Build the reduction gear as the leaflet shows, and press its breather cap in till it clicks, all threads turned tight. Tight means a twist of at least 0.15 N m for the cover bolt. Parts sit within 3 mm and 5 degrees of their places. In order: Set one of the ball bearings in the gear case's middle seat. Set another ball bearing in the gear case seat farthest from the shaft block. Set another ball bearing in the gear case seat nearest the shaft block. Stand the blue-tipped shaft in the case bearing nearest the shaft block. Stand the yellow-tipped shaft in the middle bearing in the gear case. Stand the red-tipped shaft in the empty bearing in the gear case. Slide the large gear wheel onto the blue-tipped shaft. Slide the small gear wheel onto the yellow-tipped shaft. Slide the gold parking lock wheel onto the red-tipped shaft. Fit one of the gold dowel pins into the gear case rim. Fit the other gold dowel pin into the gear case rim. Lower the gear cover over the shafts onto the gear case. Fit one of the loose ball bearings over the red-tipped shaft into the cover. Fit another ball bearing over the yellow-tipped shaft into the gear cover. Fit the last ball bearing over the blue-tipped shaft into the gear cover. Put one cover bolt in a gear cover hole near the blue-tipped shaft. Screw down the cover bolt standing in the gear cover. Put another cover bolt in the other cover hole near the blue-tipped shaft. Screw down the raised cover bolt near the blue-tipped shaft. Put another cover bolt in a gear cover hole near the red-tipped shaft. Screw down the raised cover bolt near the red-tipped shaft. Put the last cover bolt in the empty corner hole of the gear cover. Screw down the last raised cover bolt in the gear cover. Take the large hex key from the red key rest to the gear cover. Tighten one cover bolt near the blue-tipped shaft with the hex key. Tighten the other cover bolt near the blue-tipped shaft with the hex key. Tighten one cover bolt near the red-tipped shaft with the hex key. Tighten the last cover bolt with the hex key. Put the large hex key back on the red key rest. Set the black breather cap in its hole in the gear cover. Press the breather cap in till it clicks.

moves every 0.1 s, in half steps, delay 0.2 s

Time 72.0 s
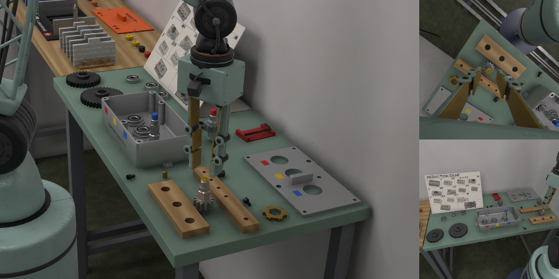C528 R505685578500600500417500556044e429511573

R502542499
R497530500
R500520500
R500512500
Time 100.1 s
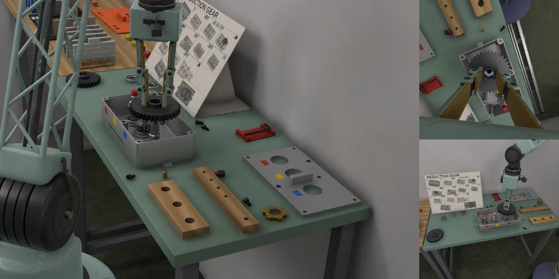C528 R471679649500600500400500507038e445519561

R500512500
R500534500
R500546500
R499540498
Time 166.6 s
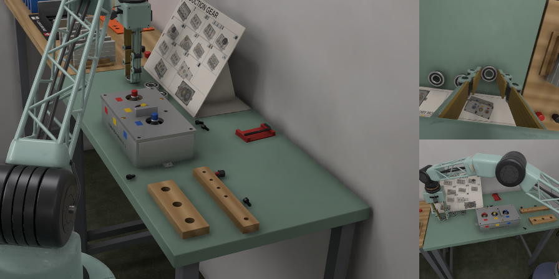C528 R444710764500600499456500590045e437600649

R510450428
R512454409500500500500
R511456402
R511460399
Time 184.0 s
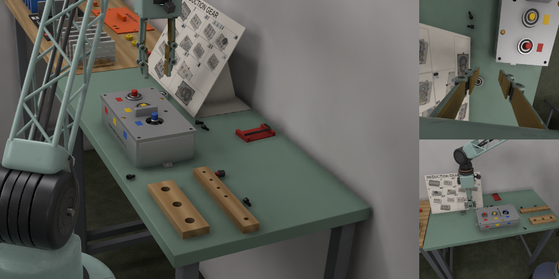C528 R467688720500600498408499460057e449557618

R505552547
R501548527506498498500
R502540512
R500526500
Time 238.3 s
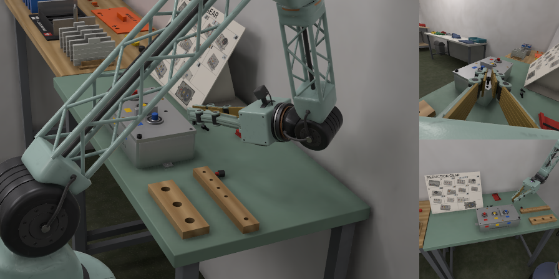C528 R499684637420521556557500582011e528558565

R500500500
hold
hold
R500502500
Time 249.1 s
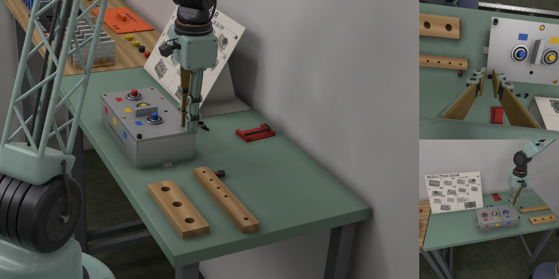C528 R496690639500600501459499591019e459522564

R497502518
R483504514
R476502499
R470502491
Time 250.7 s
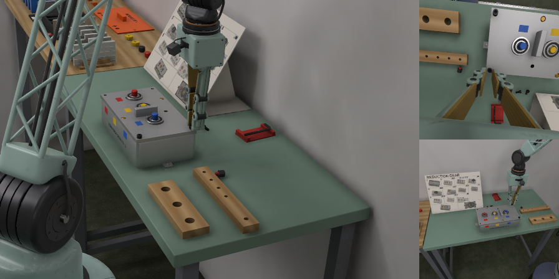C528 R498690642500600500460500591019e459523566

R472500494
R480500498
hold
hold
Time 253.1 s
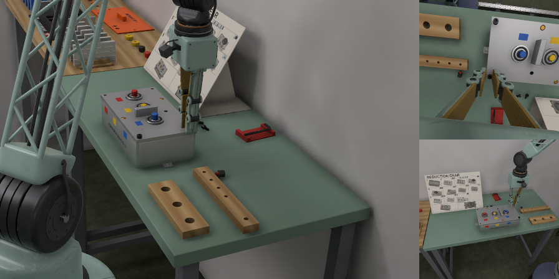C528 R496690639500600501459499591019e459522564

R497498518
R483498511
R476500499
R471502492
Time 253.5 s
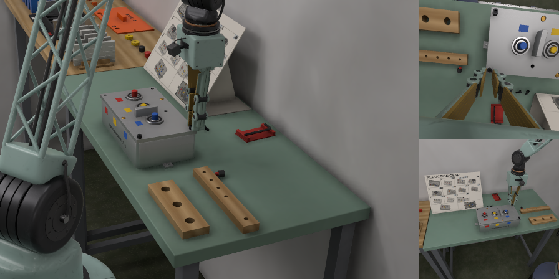C528 R498690642500600500460500591019e459523566

R473502491
R486500486
R502500480
R516500488
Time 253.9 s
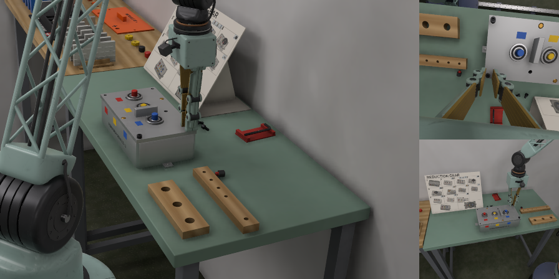C528 R493690639501600500460501592018e457522564

R522502503
R529502508
R527502509
R514502514
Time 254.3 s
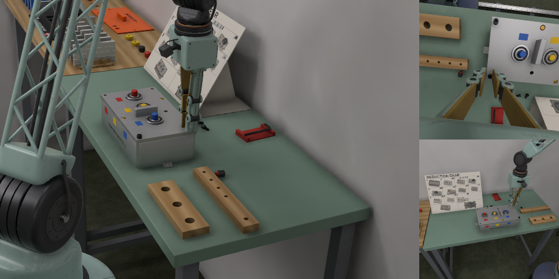C528 R495690638500600501459499591019e458522563

R498502520
R487500513
R483500498
R485500491
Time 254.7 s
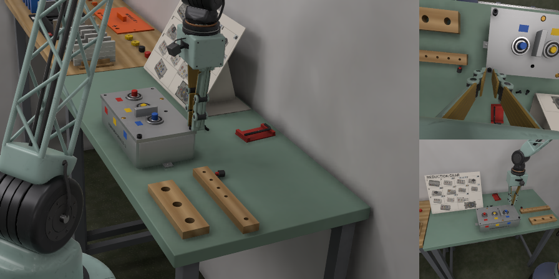C528 R498690642500600500460500591018e460523566

R491502489
R497500492
hold
hold
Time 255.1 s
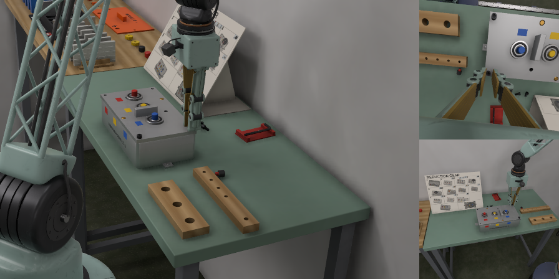C528 R495690640501600500460500591018e458522565

hold
hold
R498500504
R495500509
R485500504
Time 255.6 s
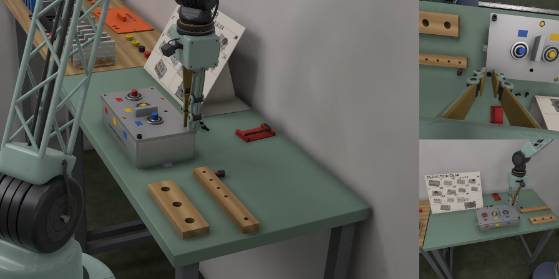C528 R495690640500600500460500591018e458522565

R478500495
R486500486
R502500480
R517500489
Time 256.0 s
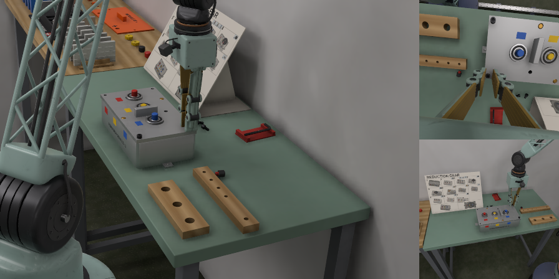C528 R493690639500600500460501592018e457522565

R524500501
R531500506
R527502509
R514502514
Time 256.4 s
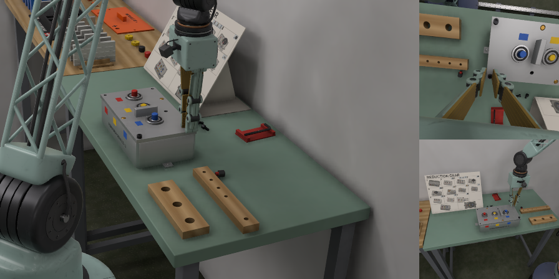C528 R496690639500600501459499591019e459522564

R497500518
R484500512
R478500497
R471500492
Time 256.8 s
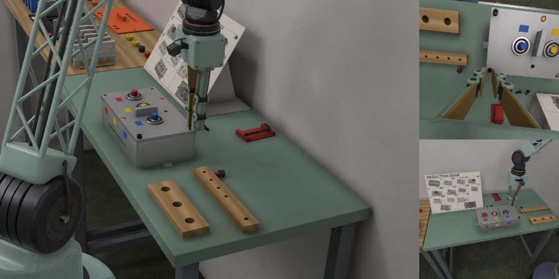C528 R498690641499600500460500592018e460523566

R473500491
R486500486
R499500480
R514500489
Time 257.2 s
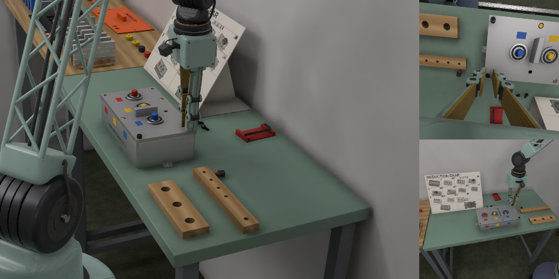C528 R493690640501600500460501592018e457522565

R517500502
R516500508
R507500509
R503500508
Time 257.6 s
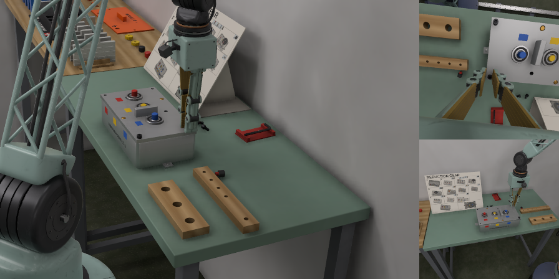C528 R495690639500600501459499591019e458522564

hold
hold
hold
R498476501500500500503
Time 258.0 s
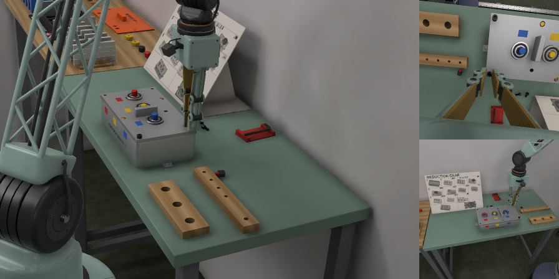C528 R496690640500600500460500592018e458522564

R499454508
R500452538
R503474574500502500500
R501502594
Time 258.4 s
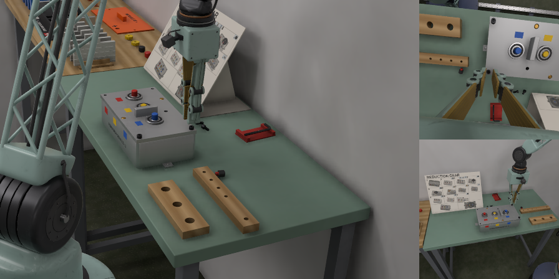C528 R495684641500600501460500591021e457521562

R500526600500504500500
R500540602
R499542601503504500500
R502542598
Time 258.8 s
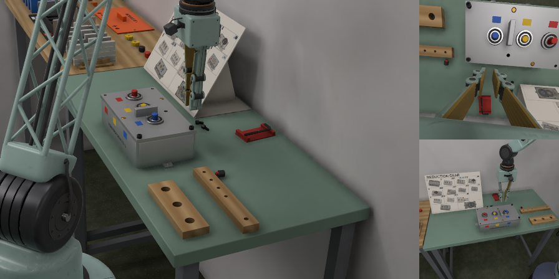C528 R495686664500600499462501592021e459529579

R501544594504502499500
R501546581504502499500
R501546563504502499500
R500542538
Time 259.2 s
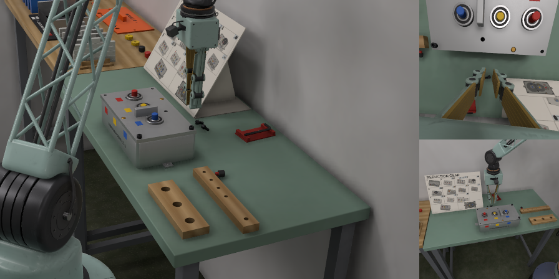C528 R495694682500600498464502593021e462538592

R499536521
R501524507
R501516502
R500506500503502500500
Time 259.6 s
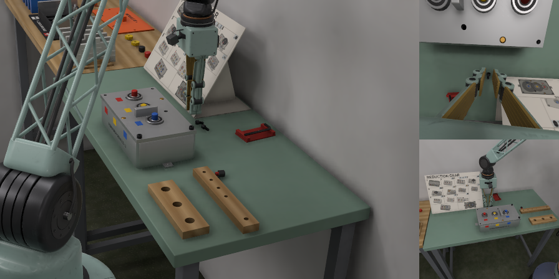C528 R496702689500600499464501593021e464546602

hold
hold
hold
R500520500500498500500
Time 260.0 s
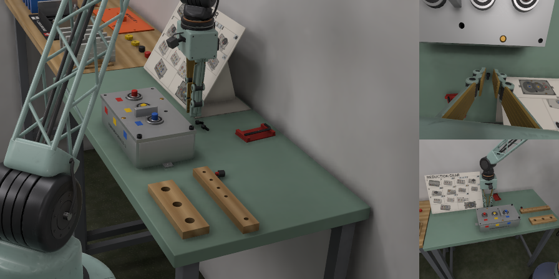C528 R496704689500600500465500594021e464546602

R500536500
R500538500
R500526497
R499516498
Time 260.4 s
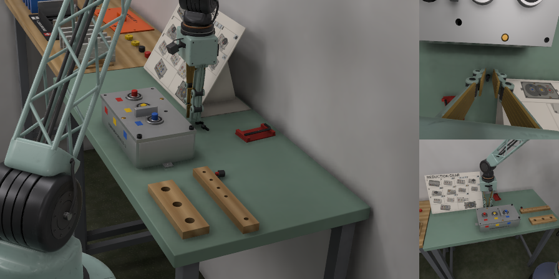C528 R496709689500600500464500593021e465548604

R500512500
hold
R501502502
hold
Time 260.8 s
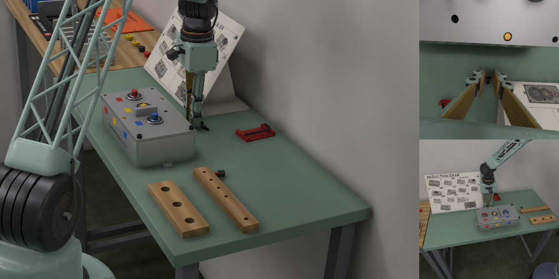C528 R496712689500600500464500593021e465550606

hold
R500500500500500500479
hold
hold
hold
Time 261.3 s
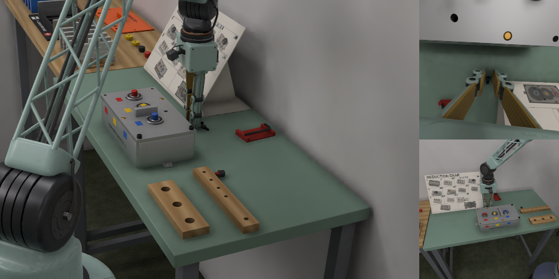C528 R496712689500600500464500593018e465550606

hold
hold
R500496500
R499478498
R497456500501502502500
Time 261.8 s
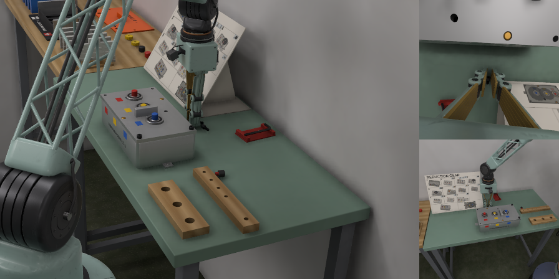C528 R496712689500600500464500593012e465550606

R491440502508510514500
R485438504514520527500
R481446505520528538500
R477456510521532545500
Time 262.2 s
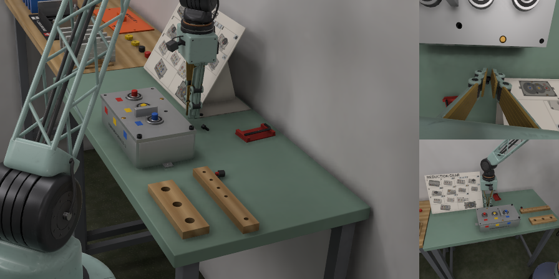C528 R494702689495600504470495595012e466544598

R477464510521532549500
R475470510518532552500
R475474510517530553500
R473480511514528553500
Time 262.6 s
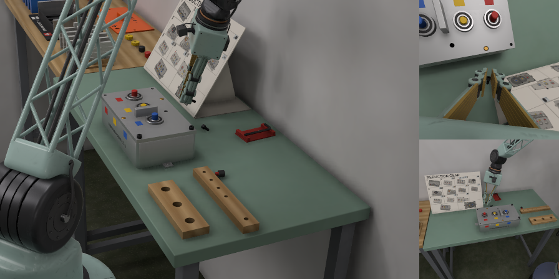C528 R489693691468592522497476597012e475541590

R472480512512528554500
R470482511511526555500
R469484512509522559500
R467484513507520561500
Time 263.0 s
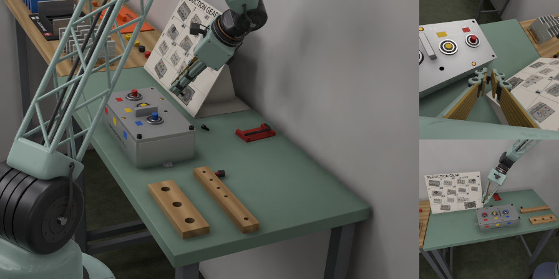C528 R482688694444573539528472592012e485545590

R466482515506518559500
R464484516505514557500
R466488515504510550500
R468494515504506543500
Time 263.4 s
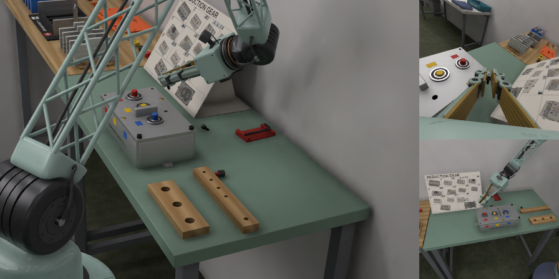C528 R475684696427545551551486585012e495555595

R473502511502504532500
R481514508501502520500
R490516503500502510500
R497512500
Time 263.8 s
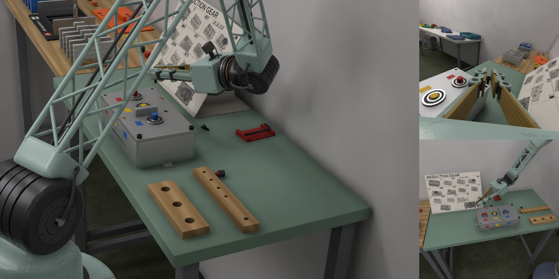C528 R469683699420525555557498582012e499562601

R499506498
R500502500
hold
hold
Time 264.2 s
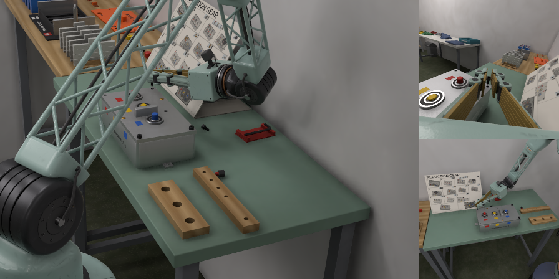C528 R468686699420521556557501582012e501566604

R500502500
R503504500
R503506500
R503508500
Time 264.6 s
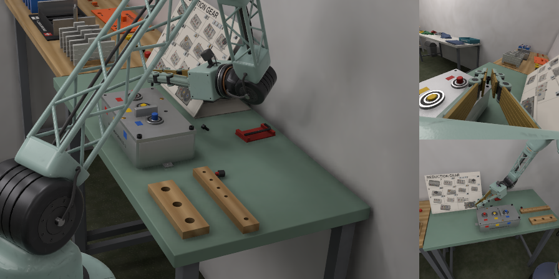C528 R468686700420521556557500582012e501566604

R500510500
R500510500
R500508500
R500508500
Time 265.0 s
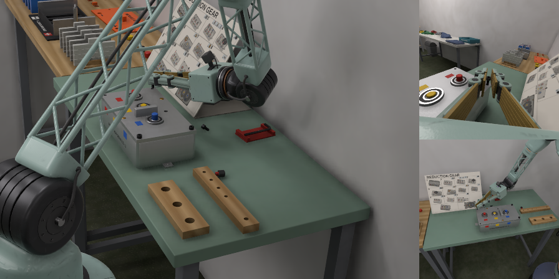C528 R468688700420521556557500582012e502567605

R500508500
R500508500
R500506500
R500504500
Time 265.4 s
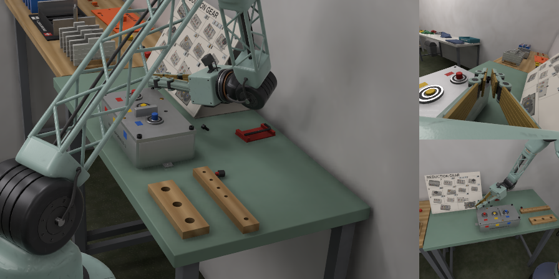C528 R468689700420521556557500582012e502568606

hold
R498500497
hold
hold
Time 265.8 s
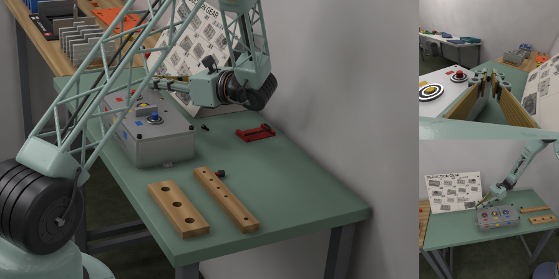C528 R468690700419521555557501582012e503569606

hold
hold
hold
R500500500500500500514
